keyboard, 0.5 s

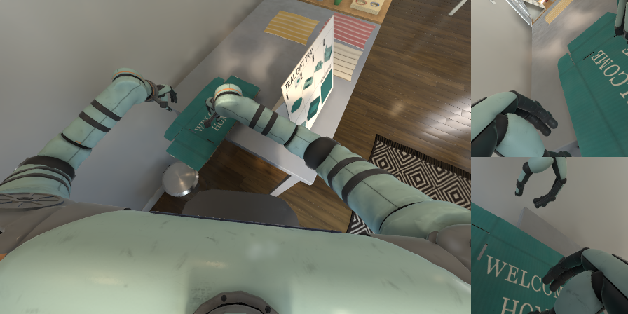R -87 513 393, -3 100 4, -52 -5 85, 37, tips 13 14 105, 17 64 105, 3 64 106. L -258 498 436, 0 100 0, -22 0 -98, 31, tips 12 -18 104, 18 -61 105, 4 -61 105. Base. Head 6 63. Camera 1400, -1 92 39, 100 1 0

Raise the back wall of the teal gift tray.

R> a3 f40 w34 k2 e5 l1 x1
